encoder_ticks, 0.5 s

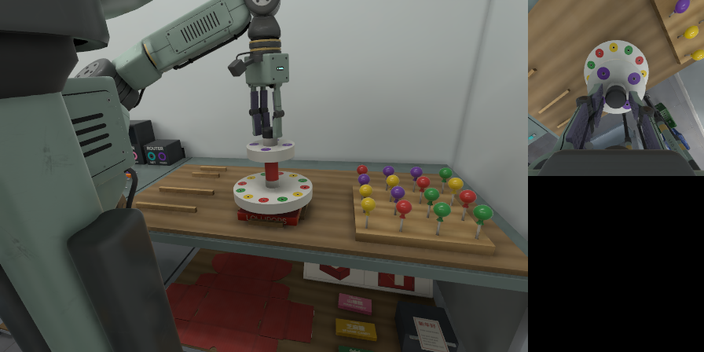R joints -30 112 60 104 59 111 139, 579 -187 216, 0 1 -100, -70 -72 -1, 42. Torso joints 606. Base. Camera 6 -255 335, 92 14 -38, 12 -99 -6
1704,3326,2732,3232,2721,3314,3625,42,606,0,0,2048

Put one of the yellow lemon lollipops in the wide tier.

1744,3364,2722,3179,2686,3306,3598,38,606,0,0,2048
